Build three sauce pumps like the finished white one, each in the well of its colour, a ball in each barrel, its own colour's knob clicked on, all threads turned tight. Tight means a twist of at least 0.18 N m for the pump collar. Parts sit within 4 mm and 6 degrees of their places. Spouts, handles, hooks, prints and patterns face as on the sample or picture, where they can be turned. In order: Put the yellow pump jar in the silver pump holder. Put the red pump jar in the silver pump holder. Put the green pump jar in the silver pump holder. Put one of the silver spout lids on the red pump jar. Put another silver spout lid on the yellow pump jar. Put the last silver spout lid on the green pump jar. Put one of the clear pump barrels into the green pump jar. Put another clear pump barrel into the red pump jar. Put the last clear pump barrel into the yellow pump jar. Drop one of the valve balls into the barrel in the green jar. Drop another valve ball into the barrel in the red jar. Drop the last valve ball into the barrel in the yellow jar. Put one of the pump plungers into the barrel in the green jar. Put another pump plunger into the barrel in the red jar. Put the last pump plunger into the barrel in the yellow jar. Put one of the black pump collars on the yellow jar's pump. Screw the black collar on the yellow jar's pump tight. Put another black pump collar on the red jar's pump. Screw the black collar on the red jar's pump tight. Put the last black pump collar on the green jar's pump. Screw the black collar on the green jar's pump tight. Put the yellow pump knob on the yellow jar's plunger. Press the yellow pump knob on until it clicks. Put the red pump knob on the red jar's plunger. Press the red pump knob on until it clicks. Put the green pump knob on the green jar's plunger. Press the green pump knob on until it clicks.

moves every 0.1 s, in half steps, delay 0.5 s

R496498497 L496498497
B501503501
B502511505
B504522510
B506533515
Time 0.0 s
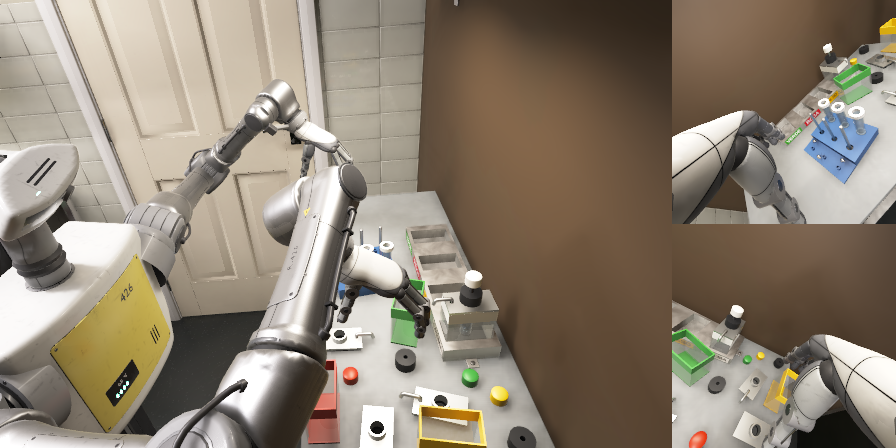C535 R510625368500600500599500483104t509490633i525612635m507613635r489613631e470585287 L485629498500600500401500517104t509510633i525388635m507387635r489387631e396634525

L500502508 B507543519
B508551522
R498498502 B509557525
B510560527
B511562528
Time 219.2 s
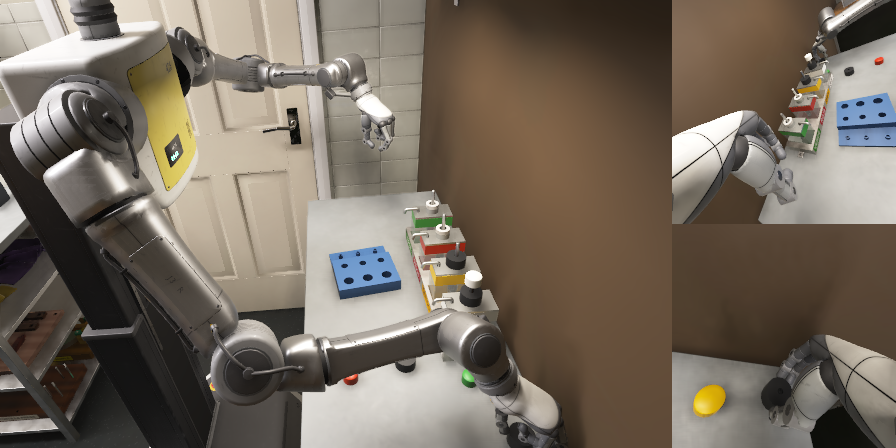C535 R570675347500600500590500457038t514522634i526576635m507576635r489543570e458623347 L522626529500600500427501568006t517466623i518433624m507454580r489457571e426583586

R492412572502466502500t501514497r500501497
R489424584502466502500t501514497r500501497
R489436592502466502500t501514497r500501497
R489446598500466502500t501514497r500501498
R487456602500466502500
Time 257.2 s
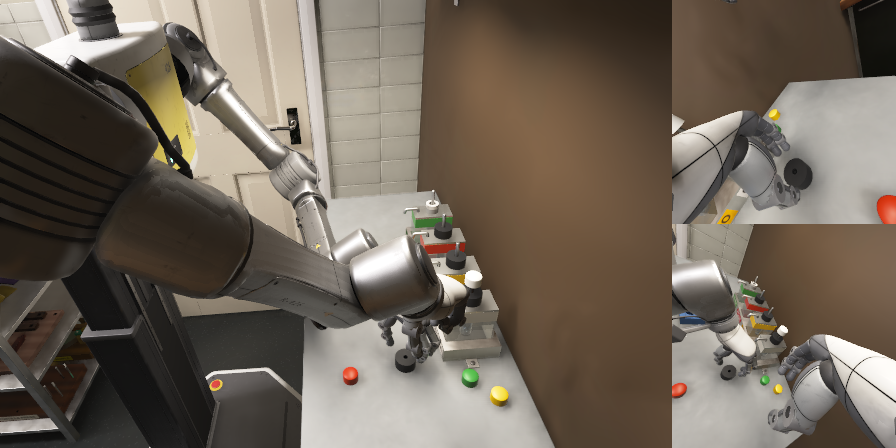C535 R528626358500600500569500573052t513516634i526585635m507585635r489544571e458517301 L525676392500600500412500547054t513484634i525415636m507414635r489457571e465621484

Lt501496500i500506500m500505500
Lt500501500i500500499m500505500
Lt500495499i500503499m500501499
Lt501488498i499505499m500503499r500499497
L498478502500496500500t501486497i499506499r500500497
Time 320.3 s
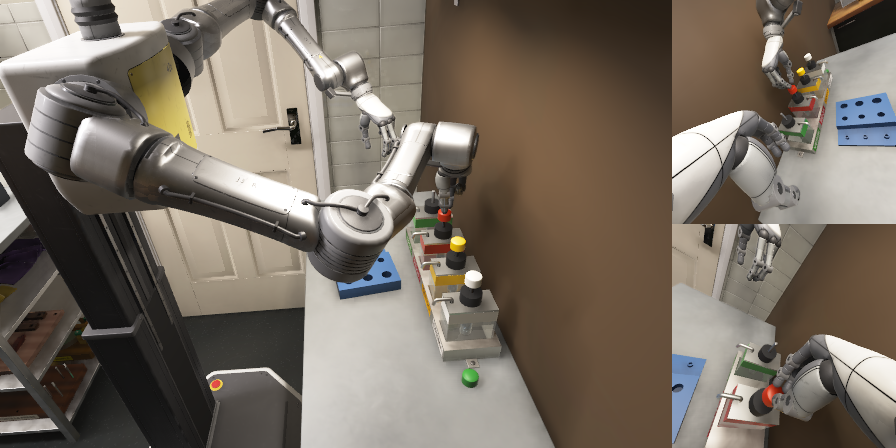C535 R558634463500600499531500595006t517538634i526560635m507561635r489543571e498584368 L522626530500600500427500569052t513484634i525415636m507415635r489456571e441528587

R498534494500500502500t502521491i498490496m499492496r500500497
R498534494t502521491r500500497
Rt502520492r500500497
Rt501518493i498490496m500499499r500500497
Rt501515494i498490496r500500497
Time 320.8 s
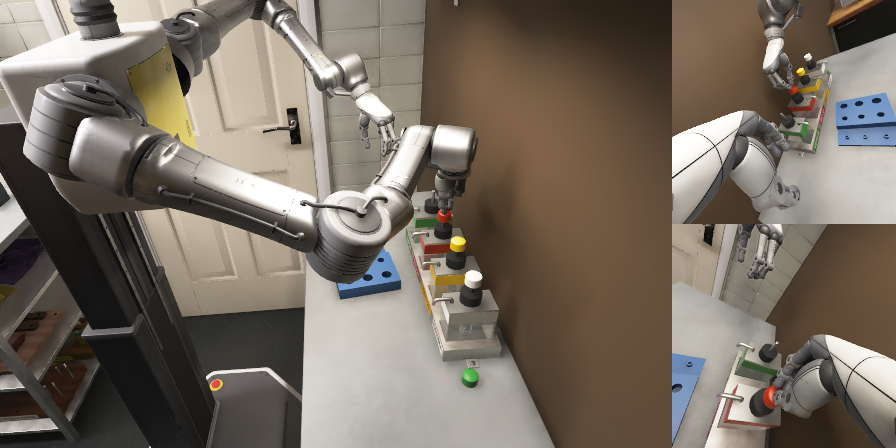C535 R557636463501600500531500595001t517541634i525559635m507557634r489544571e498585369 L522625530500600500427500569052t513484634i525415636m507415635r489456571e441528587

R498528492t501513495i498491497m500501500r500501497
R496504492t501512496r500501497
R496476488t501512496i498492497m500500501
R499450472500506500500t499501499i500501499m501505502r500499501
R496436448500512500500t497486502i501513501m501517503r500499505
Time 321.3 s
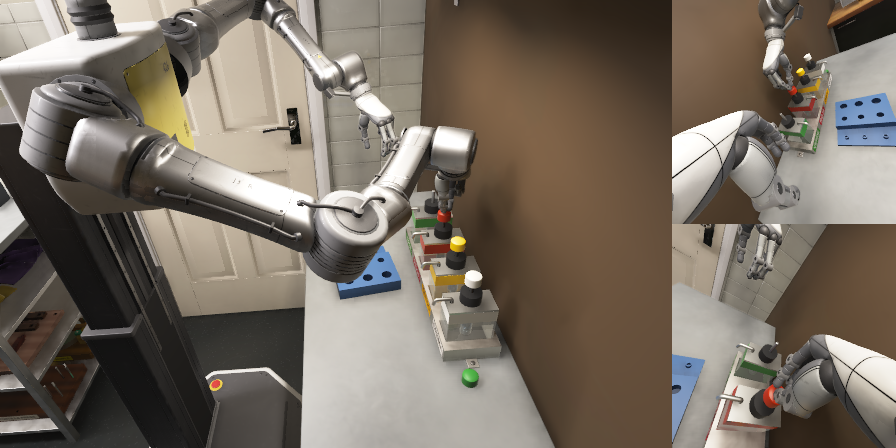C535 R558636463501600501531499595000t518544632i526560635m506552631r489544566e498585369 L522626529500600500427500569052t513484634i525415636m507415635r489456571e442529587

R491446416500518500500t496476503i501520501m501523503r500499506
R491460394500522500500t496477502i500518501m500520502r500499506
R496474384500524500500r500500504
R498484382500524502500t499495500e469490411
R498490382500524502500i500501500r500500501
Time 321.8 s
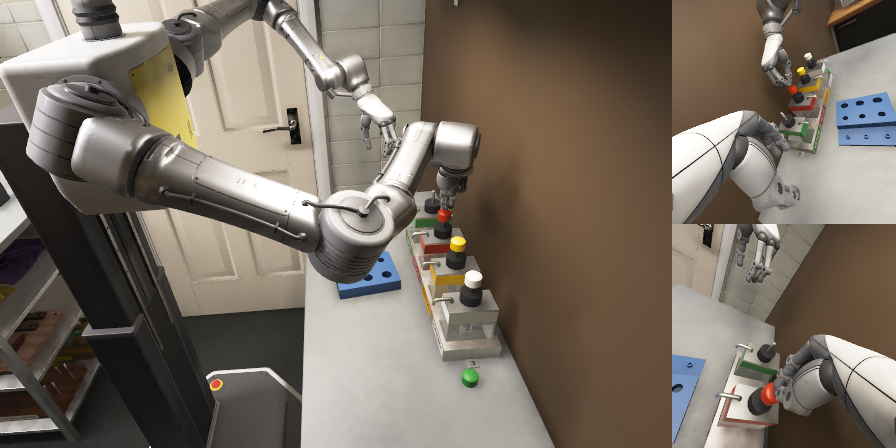C535 R558630460500600500534500594000t518547631i525559634m506556633r489544564e498582362 L523626530500600500427500569052t513484634i525415636m507415635r489456571e441528587

R496492382500524502500
R496496384500524500500
R496504384498524500500
R496520386498524500500
R495536392500524502500
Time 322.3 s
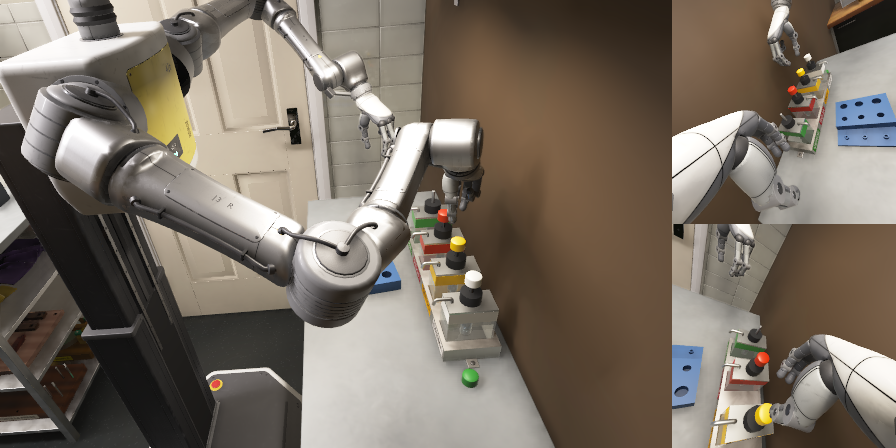C535 R557622433500600500552500585041t514522634i525579635m507579636r489544571e490580338 L522626529500600500427500569052t513484634i525415636m507415635r489456571e441529587

R497554402500522500500
R497570414500522500500
R496586428500524500500
R496596442500524500500
R497604456498524500500
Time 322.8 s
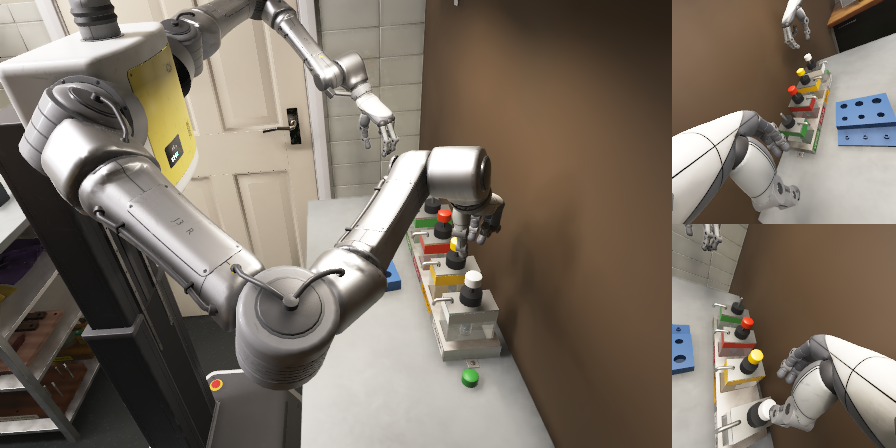C535 R556624403501600500569500572041t514522634i525579635m507580636r489543571e477581320 L522626529500600500427500569052t513484634i525415636m507415635r489456571e441528587

R497610466498524500500
R497614478500524498500
R496612486500524498500
R498596492498520498500
R498574498498514498500
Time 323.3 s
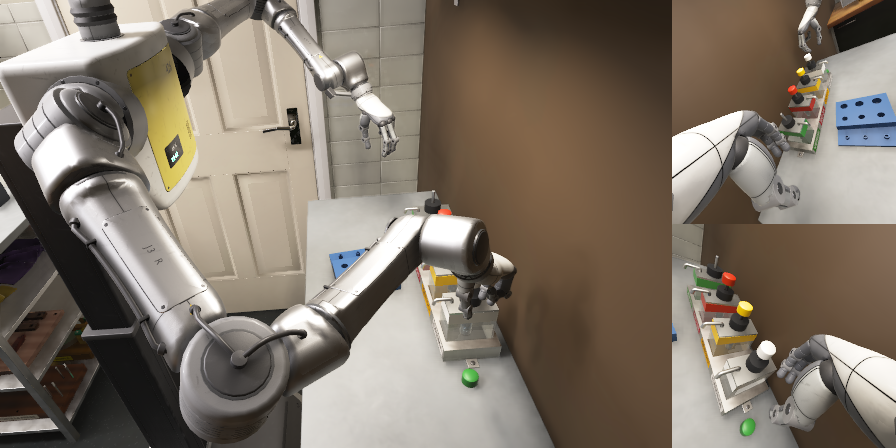C535 R556645384500600501582500557041t514522634i525579635m507580636r489543571e465592315 L522626529500600500427500569052t513484634i525415636m507415635r489456571e441528587

R498540502500508498500
hold
R498500500
hold
R498500500
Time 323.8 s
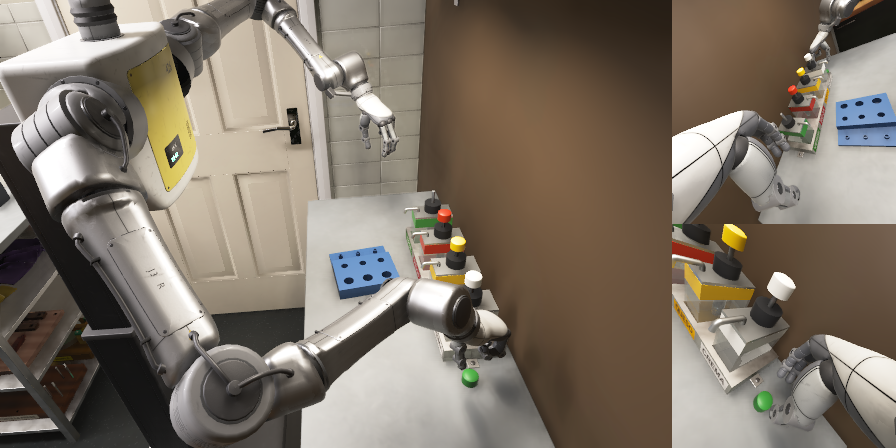C535 R556672379500600500592500539041t514522634i525579635m507580636r489543571e458608324 L522626529500600500427500569052t513484634i525415636m507415635r489456571e441528587

R500512500
R500526498t500502500i500499500m500498500
R498532498t501505500i500496500m500495500
R498528498t501505500m500495500
R498516500t501505500i500496500m500494500
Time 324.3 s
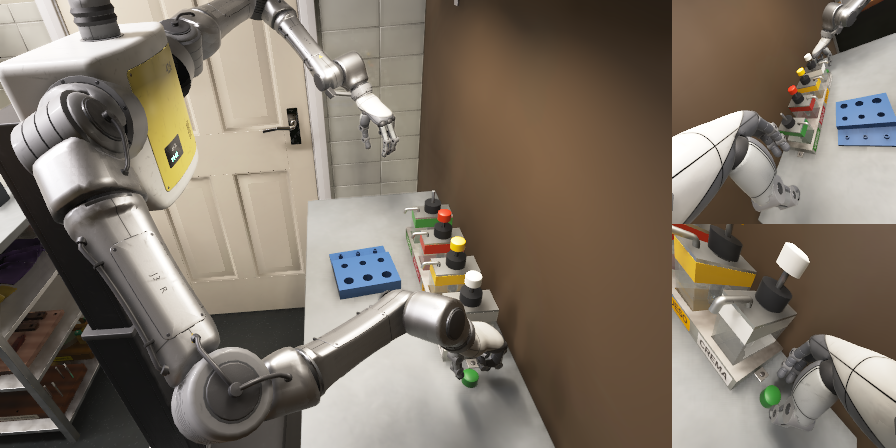C535 R556676379500600500593500537041t514522634i525579635m507580636r489543571e458609325 L522626529500600500427500569052t513484634i525415636m507415635r489456571e441529587

R498506500t501504500i500496500m500494500
Rt501504500i500496500m500494500
Rt500499500i500495500m500499500
Rt500503499i500499500m500498499
Rt501509498i500498499m500496498r500500498
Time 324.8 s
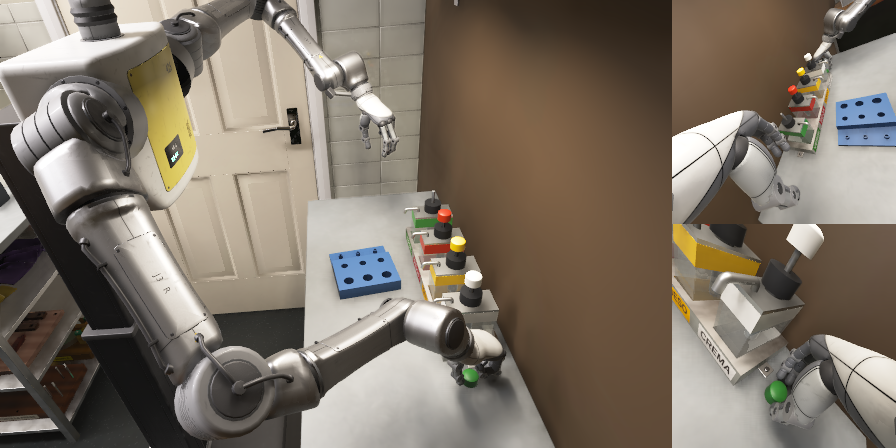C535 R556682379500600500593500537032t515527634i525575635m507575636r489543571e457612328 L522626529500600500427500569052t513484634i525415636m507415635r489456571e441529587

Rt501515497i499497499m500494498r500500497
Rt501511498m500495498r500500497
Rt501510498i499495499m500494498r500500497
Rt501510498r500500497
Rt501510498r500500497
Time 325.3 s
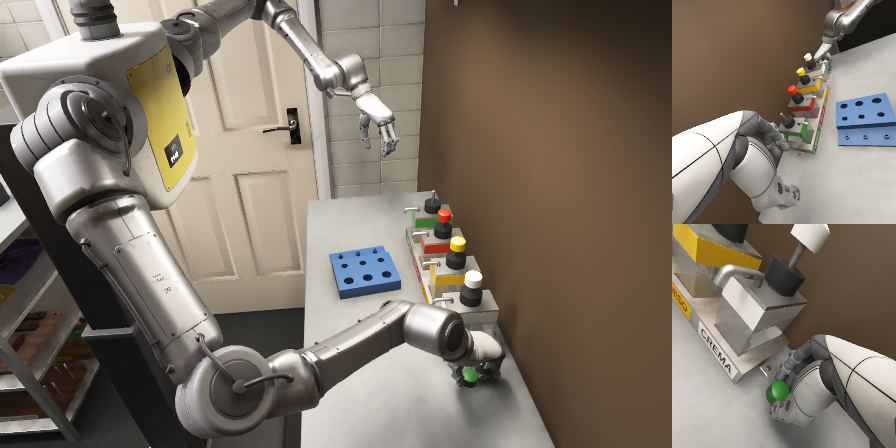C535 R556683379500600500593500537027t515528634i526572636m507570636r489543571e457612328 L522626529500600500427500569052t513484634i525415636m507415635r489456571e441529587

Rt501511498r500500497
Rt501511497r500501497
Rt501511497r500501497
R498482500500498500500t501511497r500501497e510484494
R498452500500494500500t501510498r500501498
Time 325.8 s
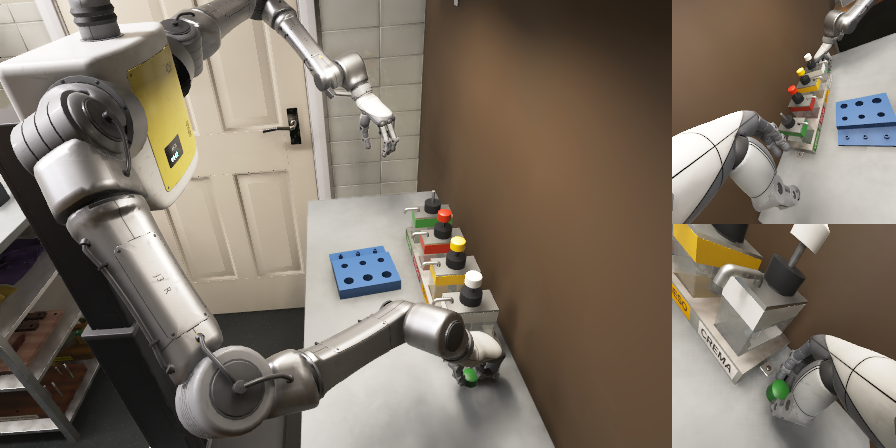C535 R556683379500600500593500537025t515530634i525572635m507570635r489543566e457612328 L522626529500600500427500569052t513484634i525415636m507415635r489456571e441529587

R500418502500488500500t501511497
R498396506500482500500t501511497r500502499
R498384512500478500500t501513497i499494499m499493498
R497382518500476500500t501514496i499493498m499492497
R499384528500476502500t501514496
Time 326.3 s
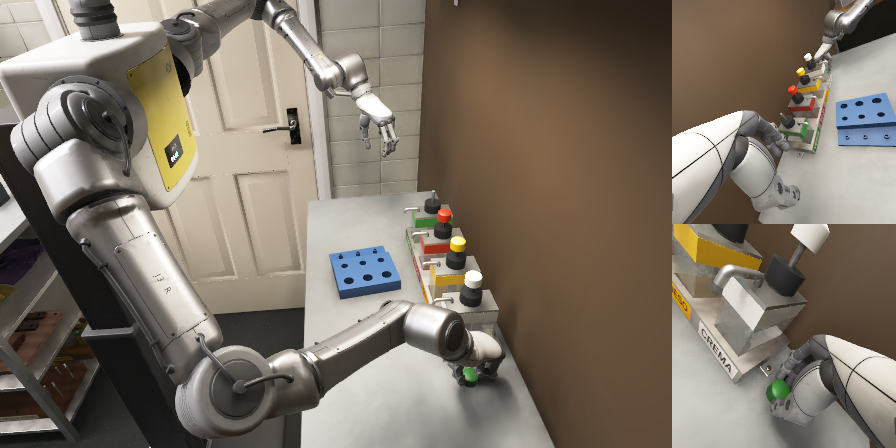C535 R556680379500600500593500538025t515530634i525572635m507570635r489545562e458609325 L522626529500600500427500569052t513484634i525415636m507415635r489456571e441528587

R499386536500476502500t501513496
R499392548502476502500t501514496
R498400558502478500500t501514497m500493498
R498412570500478500500t501514497
R497426582500478500500t500512497i500495499m500494498
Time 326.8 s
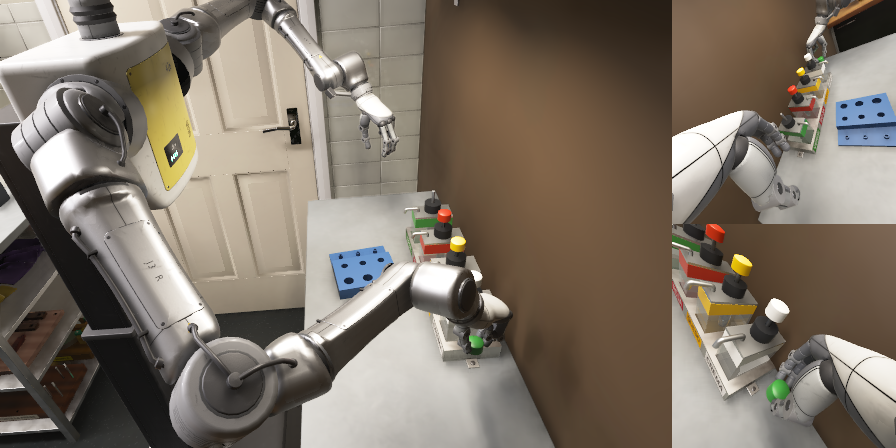C535 R556654382501600500585499553025t515530634i525572635m506570635r489547560e464593316 L522626529500600500427500569052t513484634i525415636m507415635r489456571e441528587

R497442594502478502500t500509498i500496499m500495498
R499458604502478502500t500509498
R499472610500478500500t500510498e560488570
R498486614500476500500t500510497
R498498614502476500500t500510497
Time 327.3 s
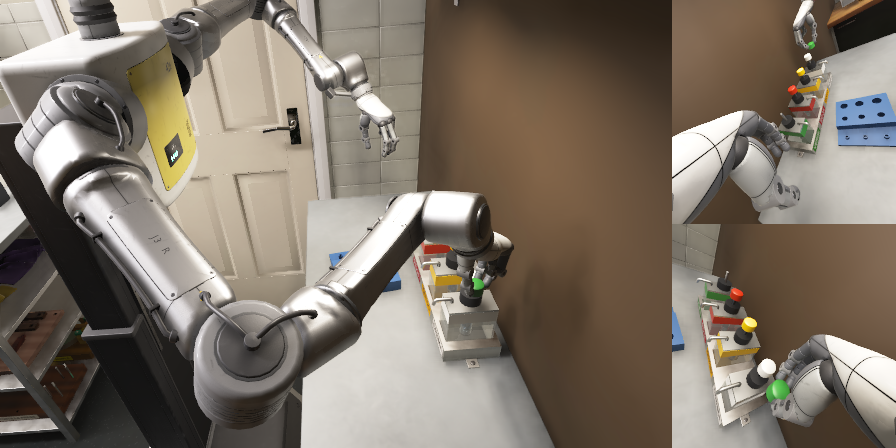C535 R556629397501600500572500569025t515530634i525571635m506570636r489547560e475582319 L522626529500600500427500569052t513484634i525415636m507415635r489456571e441528587

R496506614502476500500t500511497i499495499
R496510614502478498500t500513497m500494498
R498512614500478498500t500514496i499494498
R498512614500478498500t500514496
R496512614502478500500t500514496m500493497
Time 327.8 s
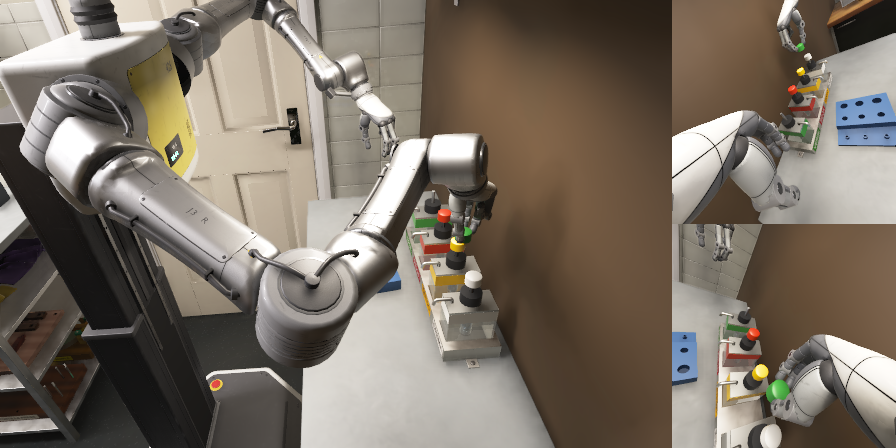C535 R557622425500600500557500582025t515530634i526572635m506570635r489547560e490579337 L522626529500600500427500569052t513484634i525415636m507415635r489456571e441528587

R496512614502478500500t500513497
R498514614502476498500t500513497
R499518612502476498500t500513497
R499520610502478498500t500514497i499494499
R497522594502482498500t500514497m500494498
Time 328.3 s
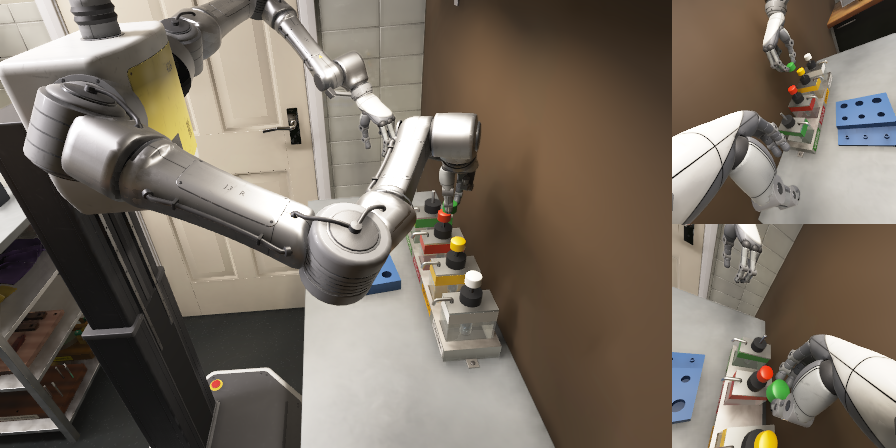C535 R557625455500600500539500592025t515530634i526572635m506570636r489547560e499580362 L522626530500600500427500569052t513484634i525415636m507415635r489456571e441528587

R496526566500486498500t500514496
R497522534500492498500t500514496
R498510512t500514496
R498500498t500513496
Rt500513496i499493498
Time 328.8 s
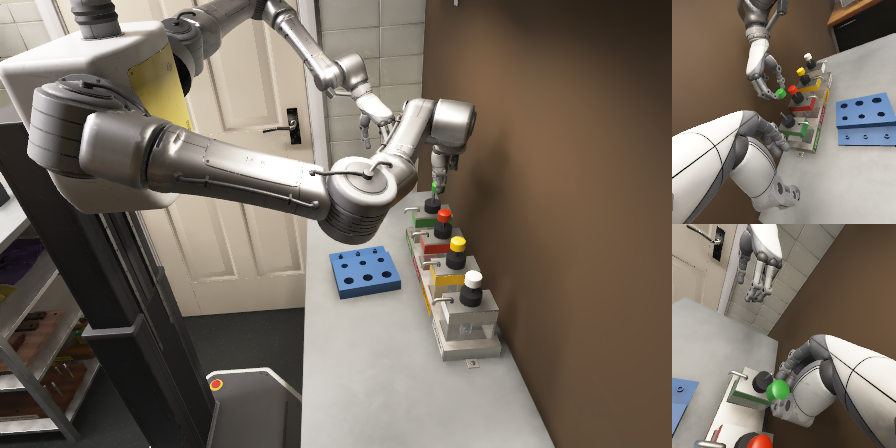C535 R557630485499600500519500598025t515530634i526572635m506570635r489547560e501578391 L522626530500600500427500569052t513484634i525415636m507415635r489456571e441528587

Rt499513496
Rt499513497
Rt499509498i499496499m500495498
R498502498t499509498
R498506498t499510498
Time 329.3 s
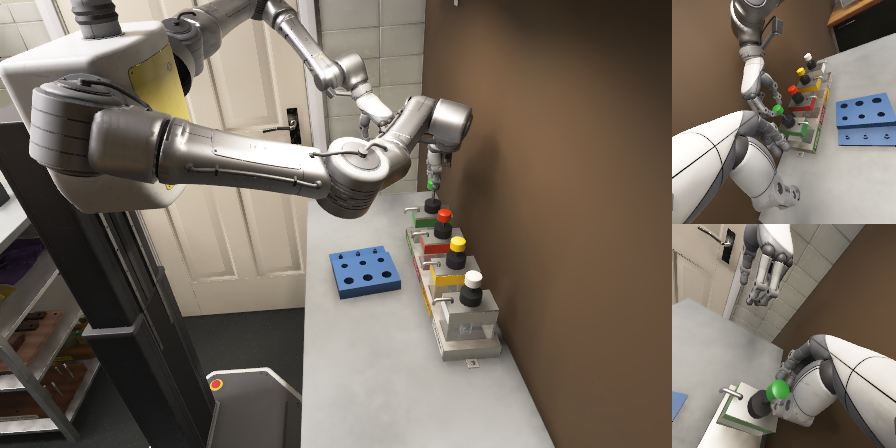C535 R557634492500600500514500599025t515530634i526572635m506570635r489547560e500578398 L522626529500600500427500569052t513484634i525415636m507415635r489456571e441528587

R498506498t499510498m500496499
R498506498t499510498i500496499
R498508496t499510498
R496510496t499510497
R496506496t499510497m500495498
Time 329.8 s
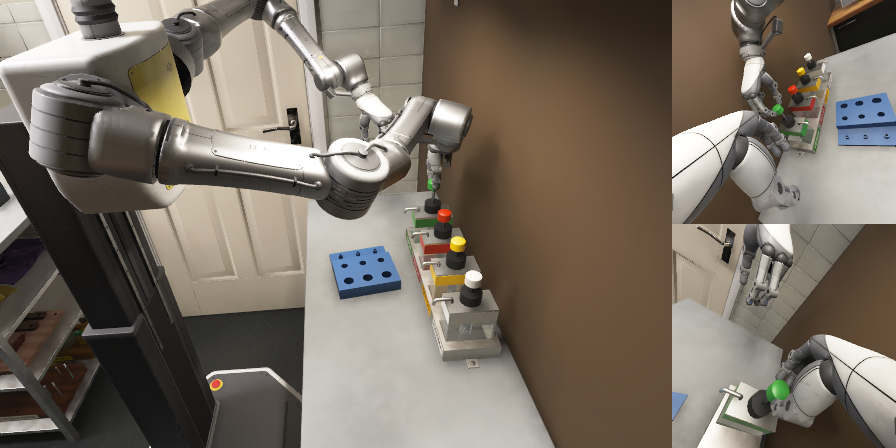C535 R557635492500600500514500599025t515529634i525572635m507570635r489547560e500578399 L522626530500600500427500569052t513484634i525415636m507415635r489456571e441528587

Rt499510498
Rt499509498
Rt499509498
Rt499510498
Rt499510498
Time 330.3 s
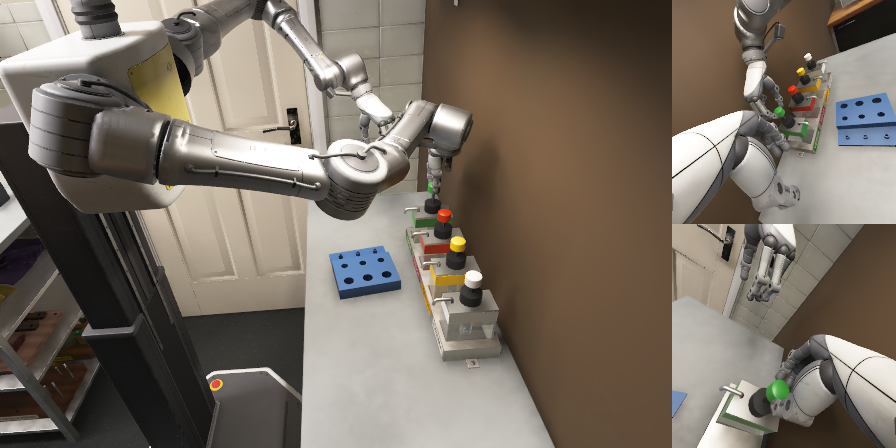C535 R557637492500600500514500599025t515530634i526572635m507570636r489547560e499579399 L522626530500600500427500569052t513484634i525415636m507415635r489456571e441528587

R496496496t499510498
Rt499510497
R496496496t499510497
Rt499510498
Rt499510498
Rt499510498
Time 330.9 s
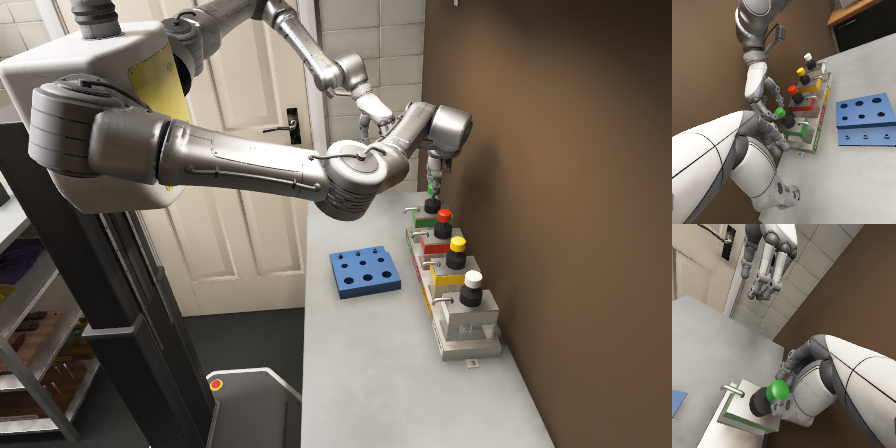C535 R557637492500600500514500599025t515530634i526572635m507570635r489547560e499579399 L522626530500600500427500569052t513484634i525415636m507415635r489456571e441528587

R496500498t499515496i499493499m500493498
R496504498t500519494i499491497m500491496
R496506496t500520494
R496504496t500520494i498490497m500490496
R496502496t500510498i499495500m500495499
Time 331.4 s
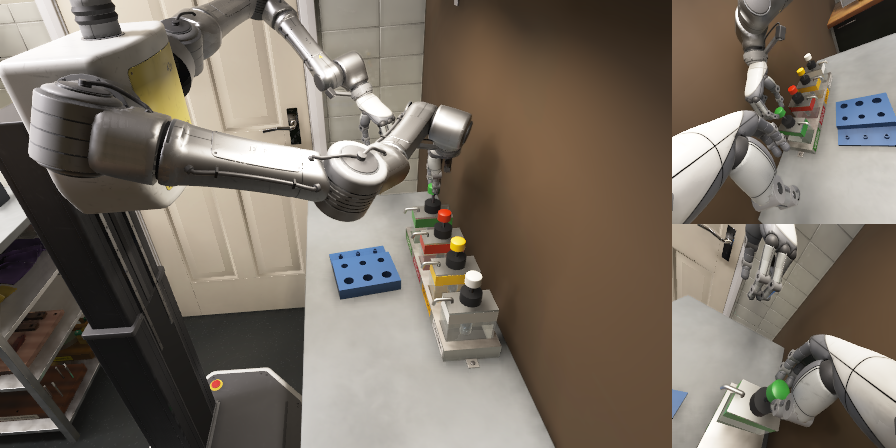C535 R557637492500600500514500599025t515530634i526572635m507570635r489547560e499579399 L522626530500600500427500569052t513484634i525415636m507415635r489456571e441528587

Rt500499500i500500501m500500501
R496498498i500501500m500501500
Rt500499500
Ri500501499m500501499
Rt500499500i500501500m500501500
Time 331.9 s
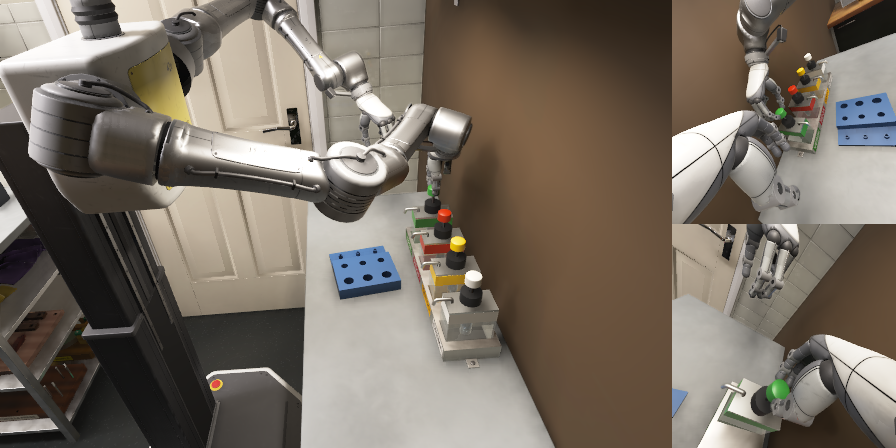C535 R557639492500600500514500599024t515530634i526571635m507570635r489547560e499580399 L522626530500600500427500569052t513484634i525415636m507415635r489456571e441528587

Rt499496500i500505500m500505500
Rm500506500r500498505
Ri500503500m500504500r500497507
Rt500499500r500497507
R496488498r500499506
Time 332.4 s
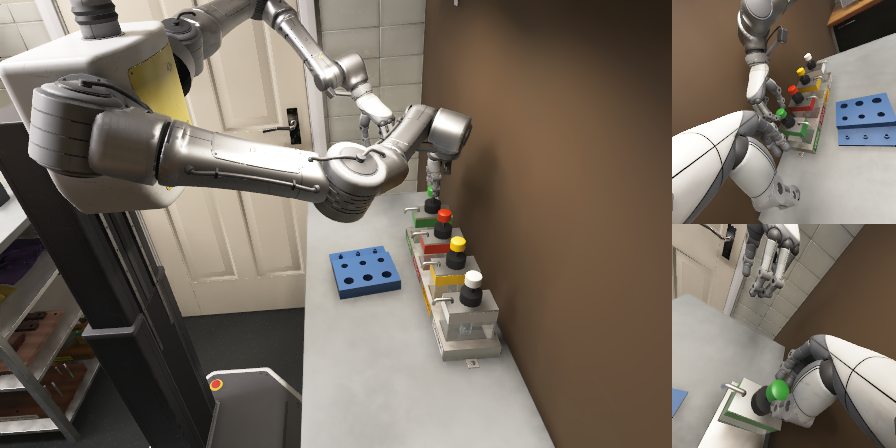C535 R557639492500600500514500599029t515528634i526573635m507572635r489547560e499580399 L522626530500600500427500569052t513484634i525415636m507415635r489456571e441528587

R496472498
R496466496t501505500i500497500m500496500r500500503e508480498
R494476496i500495500m500494500
R494490496t501505500m500494500
Rt501504500i500495500m500494500
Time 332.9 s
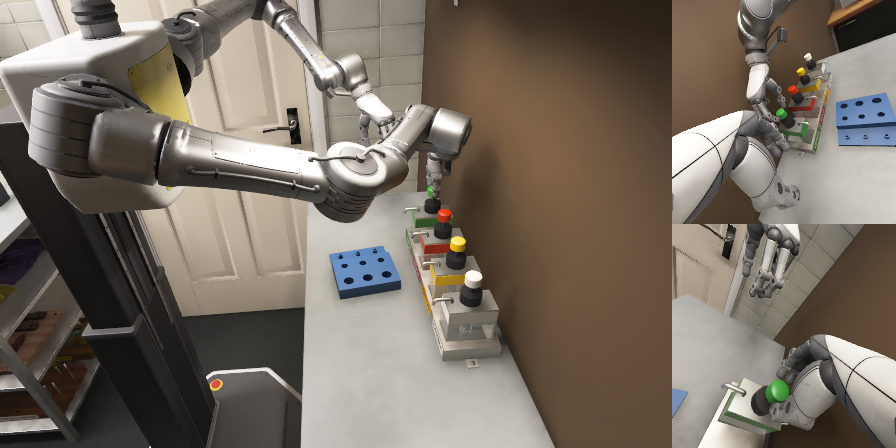C535 R557639492500600500514500599037t514524634i526578635m507577636r489543568e499580399 L522626530500600500427500569052t513484634i525415636m507415635r489456571e441528587

Rt501504500i500495500m500494500
Rt501504500i500495500m500494500
Rt501504500i500495500m500494500
Rt501504500i500495500m500494500
Rt501504500i500495500
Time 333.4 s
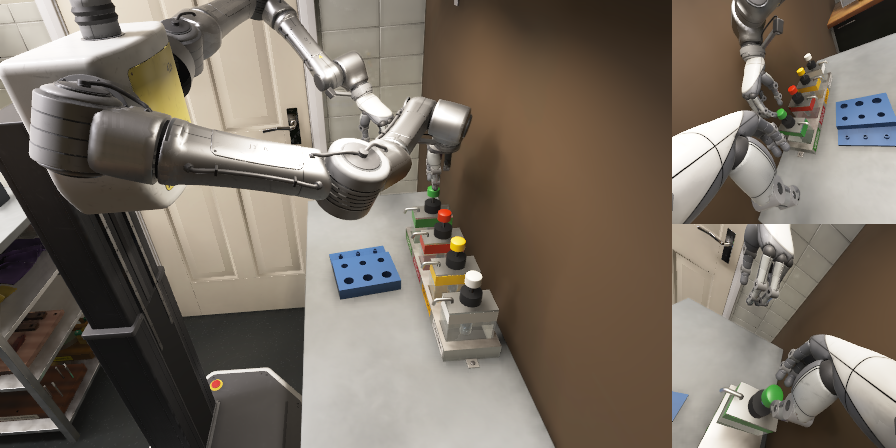C535 R557634491500600500514500599027t515529634i526573635m507571636r489543571e500578397 L522626530500600500427500569052t513484634i525415636m507415635r489456571e441528587

Rt501504500i499495500
Rt501504500i499496500
Rt500502499i499498499m500498499
R496504498t501510497i499495498m499494497r500500498
R496512498t500501500i501500500m499500500r500501500
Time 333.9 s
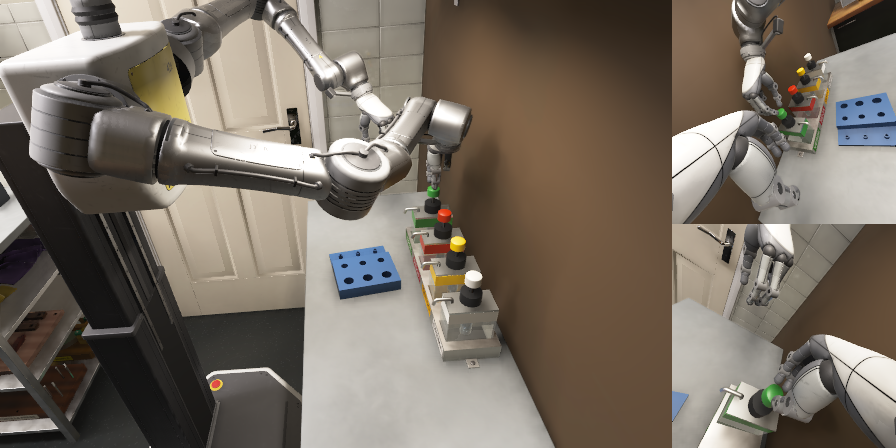C535 R557634492500600500514500599012t516536634i526565635m507562636r489543571e500578397 L522626530500600500427500569052t513484634i525415636m507415635r489456571e441528587

R496518498t500507498i500497499m500497498r500500499
R496518496t501514495i499493498m500494497r500500497
R496522496t502518492i498492497m500492496r500500497
R498530496t501518492r500500497
R498532496t501515494m499497499r500500497
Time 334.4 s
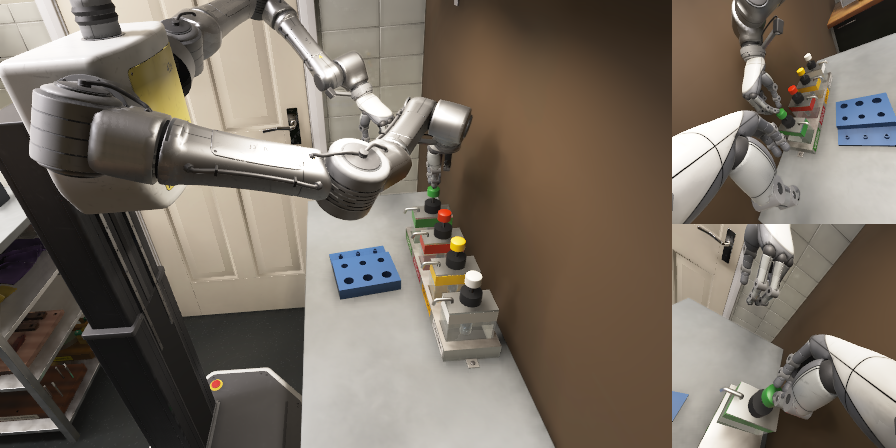C535 R556635492500600500514500599000t518544633i525558634m507557634r489543570e500578398 L522626530500600500427500569052t513484634i525415636m507415635r489456571e441528587

R500532496t501512496i499495499m499499500
Rt500511496i499496499r500501497
Rt500510496r500501497
R498532494t500508498i500498500m501500500r500501497
Rt500506498i500499500m501501500r500501497
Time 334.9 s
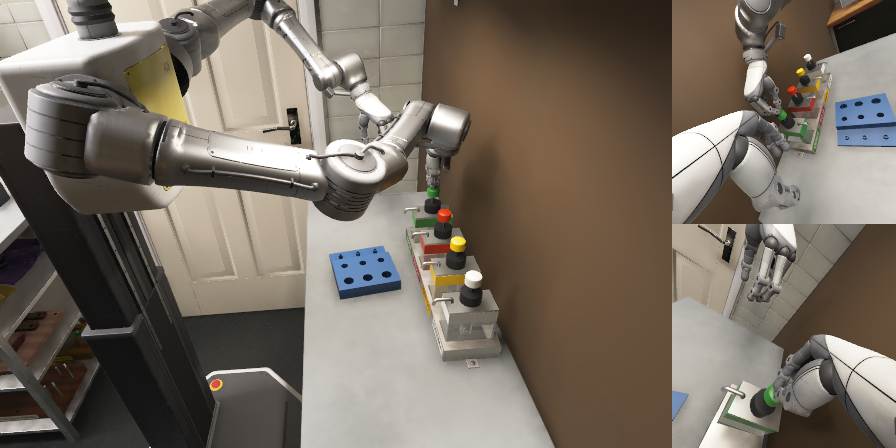C535 R556636492500600501514499599000t518546632i525556633m507553632r489544567e499579399 L521625529500600500427500569052t513484634i525415636m507415635r489456571e441528587

Rt500506498
R498518494t500503499m500502500r500501498
R498492494t500503499i500500501r500501499
R496472486t499500500i500502501m500503501r500501500
R491458470500504500500t498491501i501511501m500512502r500499505
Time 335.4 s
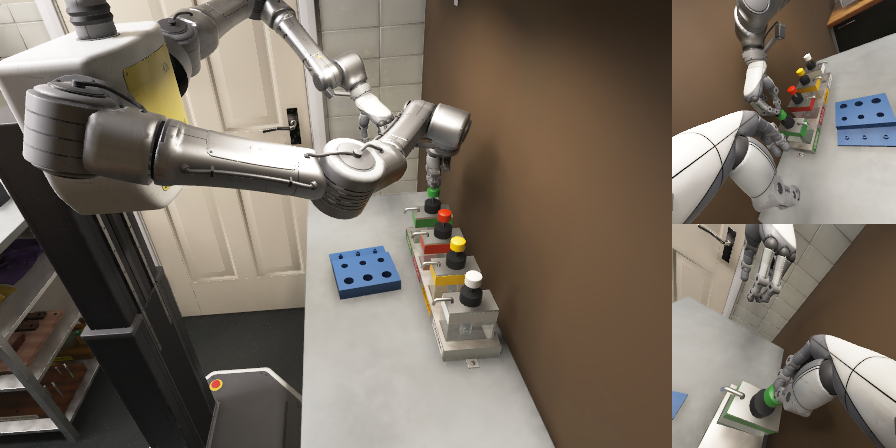C535 R556636492500600501514499599000t518546632i525555634m506554633r489545562e499579399 L522625529500600500427500569052t513484634i525415636m507415635r489456571e442529587

R480458441500508500500t496479502i502519501m500521503r500499506
R473468411500510500500t496477502i501522501m500522502r500497508e505504400
R471480393500512500500r500498507e498508386
R473490389500514500500t499492500
R475494389500514502500
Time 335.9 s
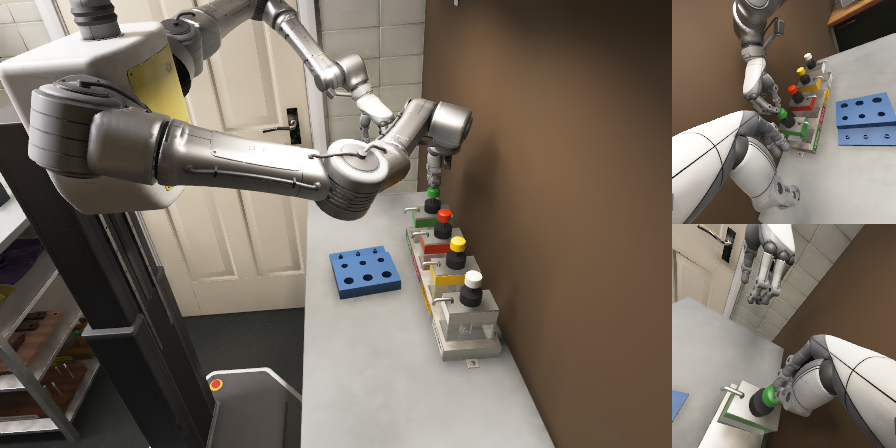C535 R557633491500600500515500599000t518545632i525558635m507557633r489546560e501578394 L523626530500600500427500569052t513484634i525415636m507415635r489456571e441529587

R475494389500514502500
R473496389500514502500
R471496389500514502500
R471496387500514502500
R473498387500514502500
